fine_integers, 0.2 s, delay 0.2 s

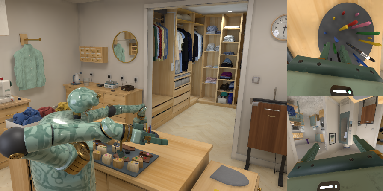R 401 -354 1296, 96 6 -29, -12 97 -21, 110. L 537 621 936, -7 24 -97, 95 31 1, 32. Base. Camera 151 -1141 1671, 23 95 -23, 97 -23 1
40076,-35385,129632,-2630,18473,-1136,11000,53711,62094,93579,-17202,-23758,-2243,3154,0,0,0

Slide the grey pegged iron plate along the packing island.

40071,-35379,129625,-2630,18471,-1134,11000,53647,62114,93428,-17206,-23766,-2251,0,-4,7,2
